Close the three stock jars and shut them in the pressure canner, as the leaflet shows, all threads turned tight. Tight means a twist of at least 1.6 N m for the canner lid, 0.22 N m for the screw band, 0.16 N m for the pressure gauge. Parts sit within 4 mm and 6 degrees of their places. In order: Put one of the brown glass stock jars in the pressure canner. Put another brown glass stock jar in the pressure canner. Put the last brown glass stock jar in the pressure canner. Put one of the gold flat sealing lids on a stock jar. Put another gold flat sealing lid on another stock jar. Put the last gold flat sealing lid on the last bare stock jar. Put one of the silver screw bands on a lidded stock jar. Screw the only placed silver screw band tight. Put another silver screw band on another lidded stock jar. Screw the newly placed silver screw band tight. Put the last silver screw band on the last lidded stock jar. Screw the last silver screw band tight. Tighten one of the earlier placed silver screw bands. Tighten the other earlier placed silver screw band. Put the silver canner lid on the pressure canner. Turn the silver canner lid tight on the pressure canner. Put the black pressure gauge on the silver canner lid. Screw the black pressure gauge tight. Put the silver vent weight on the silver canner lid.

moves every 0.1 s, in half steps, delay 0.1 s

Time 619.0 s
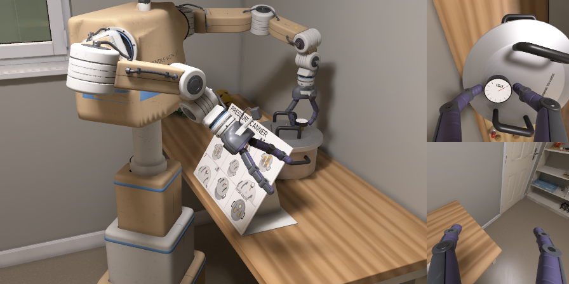C524 R537617473575557468460502408126t500425646i500574647e442556462 L585653646499600500403499475053t500535646i500466646e544565675

hold
Lt500493500i500507500
Lt500498500i500503500
Lt500493499i500511498
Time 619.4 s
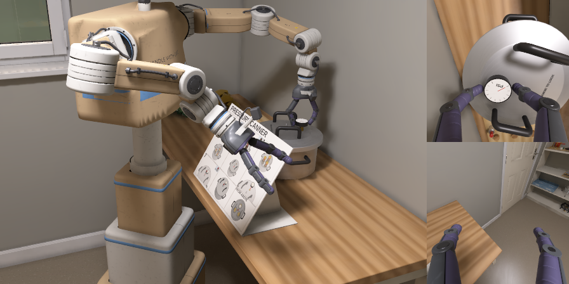C524 R537617473575557468460502408126t500425646i500574647e442556462 L585653646499600500403499475046t500531646i500469646e544565676

Lt500499500i500501500
Lt500492499i500511498
Lt500486497i500519495
L496496502498506499500t500483495i500524492
L496498502498534499500
L496498502500564500500t500483495i500525492
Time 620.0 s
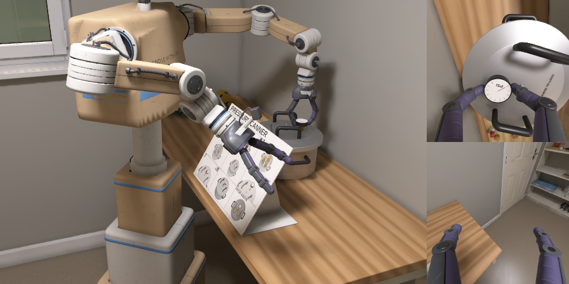C524 R537617473575557468460502408126t500425646i500574647e442556462 L585653646500600500402500481042t500529646i500471646e544565676

L496496502501590498500
L496496502501606498500e499482487
L496496502500612500500
L496496502500612500500
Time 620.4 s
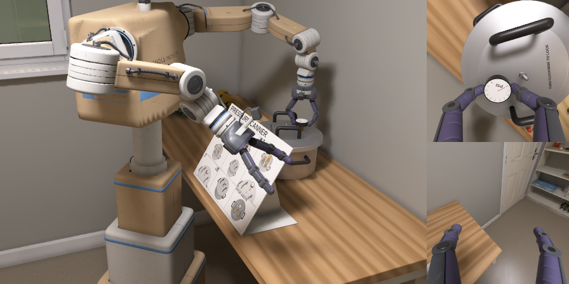C524 R537617473575557468460502408126t500425646i500574647e442556462 L585653646500600501413500549041t500529646i500471646e544561675

L496496502500612500500
L495496504500614500500
L495496504500612500500e500498488
L495496504500614500500e501506491
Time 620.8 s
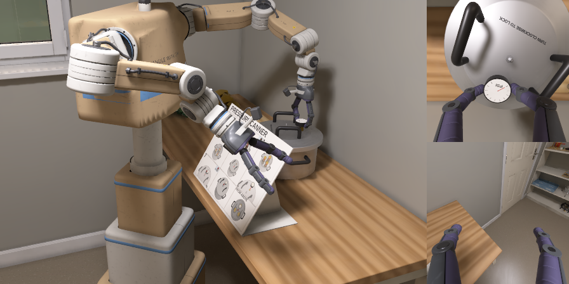C524 R537617473575557468460502408126t500425646i500574647e442556462 L585653646500600500479500598041t500528646i500470646e544558675

L495498504500614500500e502506494
L497498505500614500500e502506494
L497496505500614500500
L497496505501612498500e501506491
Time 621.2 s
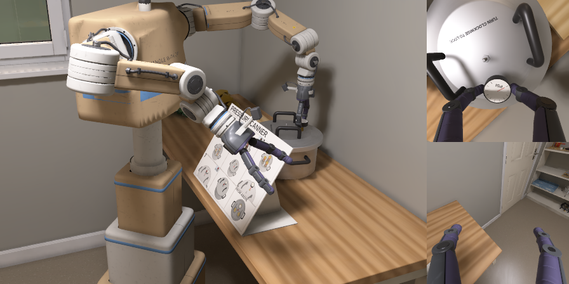C524 R537617473575557468460502408126t500425646i500574647e442556462 L585653646500600499561500579041t500528646i500470646e544558675

L497498505501612498500
L497498505500612500500e502504494
L497496505500614500500e502506494
L498496506500614500500e502506494
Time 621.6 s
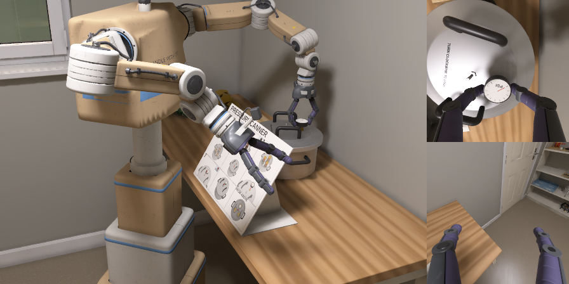C524 R537617473575557468460502408126t500425646i500574647e442556462 L585653645500600499600500505041t500529646i500471646e544559675

L498498506501612498500
L498496506501614498500e501500491
L498498506501614498500e502506494
L498498506500610500500e502508497
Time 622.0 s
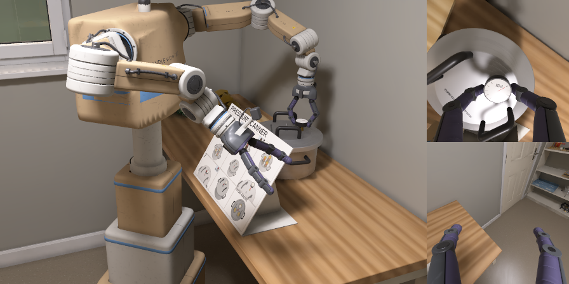C524 R537617472575557468460502408126t500425646i500574647e442556462 L585653645500600500569500427041t500529646i500471646e544559675

L498496506500612500500
L500498504500614500500e502504489
L500498504501612498500
L500496504499610497500e500498493
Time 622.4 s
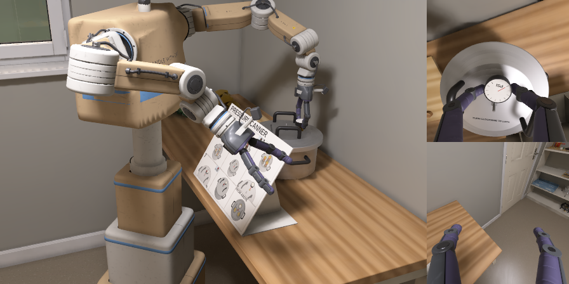C524 R537617473576557468460502408126t500425646i500574647e442556462 L584653645499600500491500400041t500529646i500471646e544558674

L498496503500594500500
L498498503500574500500
L499498502500542500500
hold
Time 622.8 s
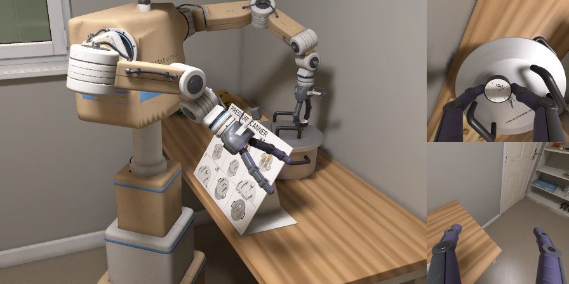C524 R537617473575557468460502408126t500425646i500574647e442556462 L584653646500600500433500425041t500529646i500471646e544557673

hold
Li500524493
L498496503t500492498i500512497
Lt500501500i500500501
Lt500502500i500498500
Lt500504500i500496500
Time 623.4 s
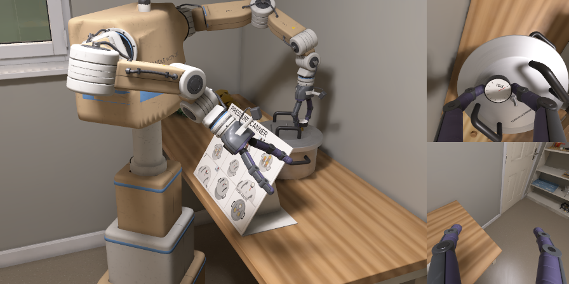C524 R537617473575557468460502408126t500425646i500574647e442556462 L585653646500600500432500427045t500532646i500470647e544557673

Li500496500
Li500497500
Li500498500
Lt500501500
L497498501500482500500i500499500
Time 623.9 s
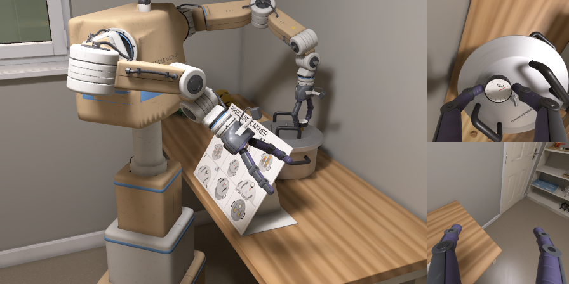C524 R537617473575557468460502408126t500425646i500574647e442556462 L585653646500600500432500427051t500534646i500466647e544557673

L499498502500452500500
L498498503500422500500
L496498502498402499500
L496498502500390500500
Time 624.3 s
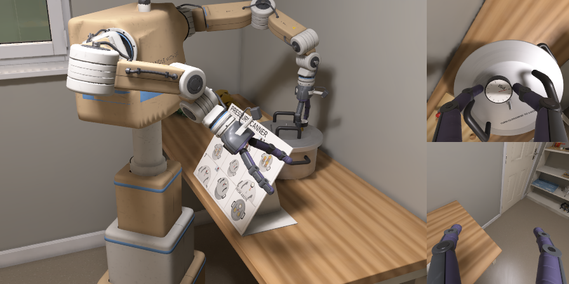C524 R537617473575557468460502408126t500425646i500574647e442556462 L585653646500600500469500405052t500535646i500466647e544560675

L498498503500388500500
L496498502500386500500
L496498502500388500500
L496498502500388500500e500512496
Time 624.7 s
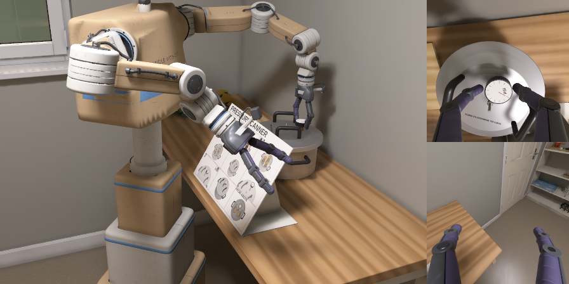C524 R537617473575557468460502408126t500425646i500574647e442556462 L585653646500600500551500414052t500535646i500466647e544564676

L496498502500388500500e502500494
L497496501500386500500
L497496501500388500500e501502491
L496498502500386500500e502498494
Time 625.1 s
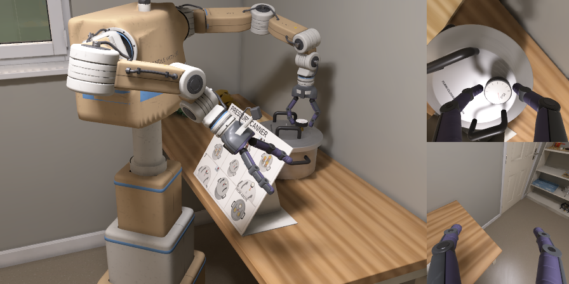C524 R537617473575557468460502408126t500425646i500574647e442556462 L585653646500600500598500481052t500535646i500466647e544564677

L496498502500386500500
L496498502500398500500e501498491
L496498502500414500500
L496496502500444500500
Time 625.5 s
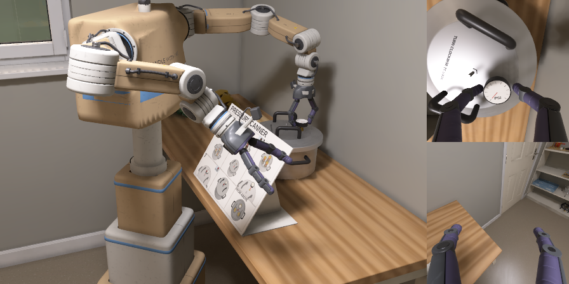C524 R537617473576557468460502408126t500425646i500574647e442556462 L585653646500600500582500557052t500535646i500466647e544564677

L496498502500476500500
hold
hold
Lt500493500i500507500
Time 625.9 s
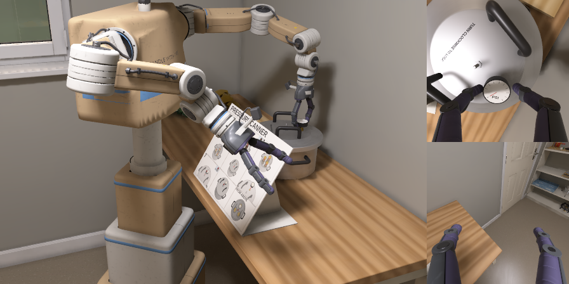C524 R537617473575557468460502408126t500425646i500574647e442556462 L585653646500600500571500571052t500535646i500466647e544564677

Lt500498500i500503500
Lt500493499i500511498
Lt500495500i500499500
Li500499500
Lt500497500i500507499
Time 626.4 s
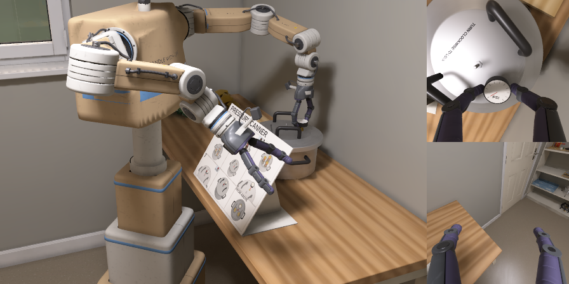C524 R537617473575557468460502408126t500425646i500574647e442556462 L585653646500600500571500571045t500529646i500468647e544564677

Lt500492498i500519496
Lt500486496i500528492
L496498502500506500500t500485495
L498498503500532500500t500483494i500527491
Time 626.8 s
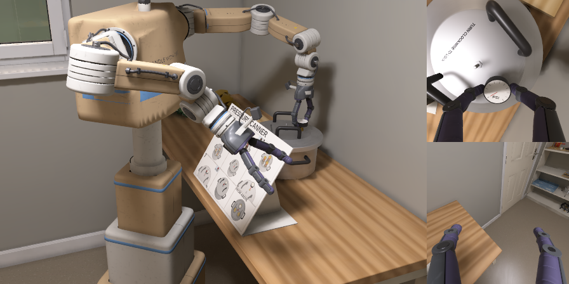C524 R537617473575557468460502408126t500425646i500574647e442556462 L585653646500600500572500569041t500528646i500470647e544564677

L498498503500564500500
L498498503500590500500t500484495
L498498503500604500500
L496496502500610500500
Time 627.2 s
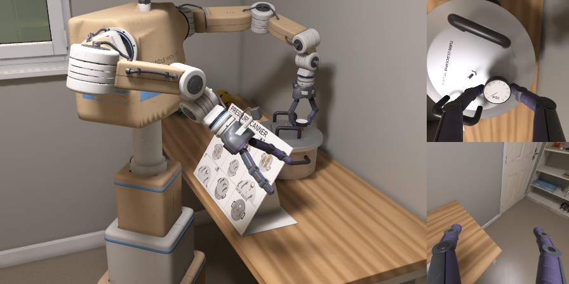C524 R537617473575557468460502408126t500425646i500574647e442556462 L585653646500600500599500514041t500528646i500470647e544562676

L496496502500612500500
L496498502500612500500
L496498502500612500500e502496494
L496496502500596500500
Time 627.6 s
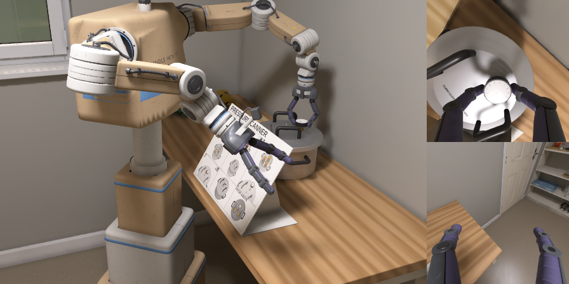C524 R537617473575557468460502408126t500425646i500574647e442556462 L585653646500600500576500435041t500529646i500471646e544559675

L498498503500578500500e502504497
L498498503500552500500
L497496505500536500500
L496496502500536500500
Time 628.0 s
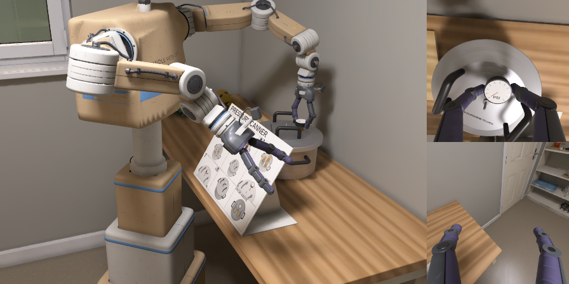C524 R537617473575557468460502408126t500425646i500574647e442556462 L585653646500600500541500409041t500529646i500471646e544559674

L496498502500536500500e502506494
L496498502500528500500
L497496505500518500500
L496496502500514500500
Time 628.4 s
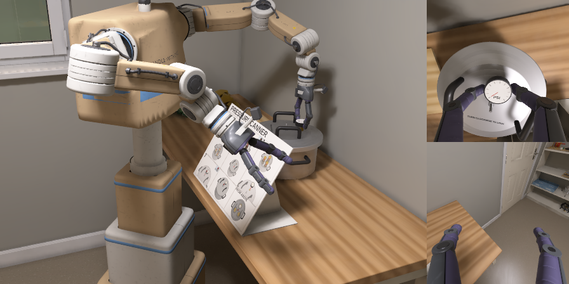C524 R537617473575557468460502408126t500425646i500574647e442556462 L585653646500600500522500402041t500529646i500472646e544559674

L496498502500500500500
hold
hold
hold
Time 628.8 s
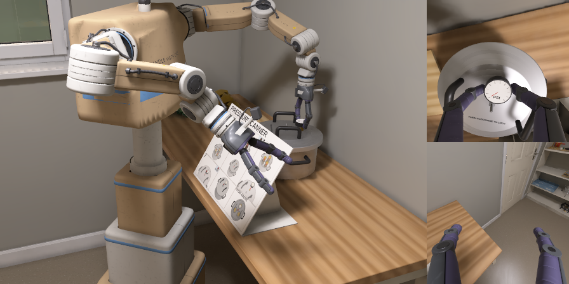C524 R537617473575557468460502408126t500425646i500574647e442556462 L585653646500600500522500402042t500530646i500471647e544559674

hold
Lt500484495i500523493
Lt500493499i500510498
L496496502t500501500i500499500
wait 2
L497482501
L498464503
L496448509499498497500
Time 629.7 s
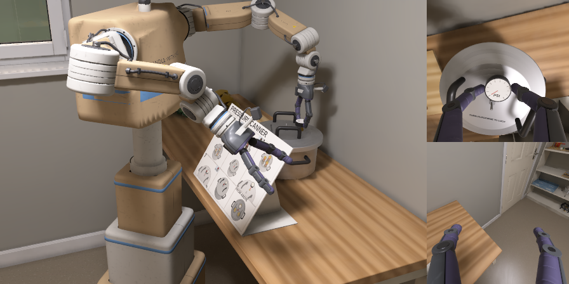C524 R537617473575557468460502408126t500425646i500574647e442556462 L585650646500600500522500402045t500531646i500470647e544557675

L494438517500498496500
L491446540503496492500
L486462565503492488500
L483480589504490483500
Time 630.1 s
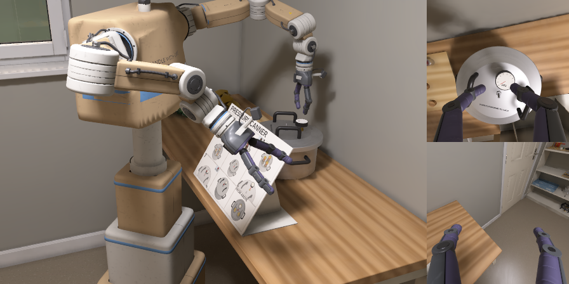C524 R537617473576557468460502408126t500425646i500574647e442556462 L584639654506600501525500403044t500530646i500470646e540550686

L481498602506490480500
L481514607509490479500
L481522607509488479500
L481528602509488479500
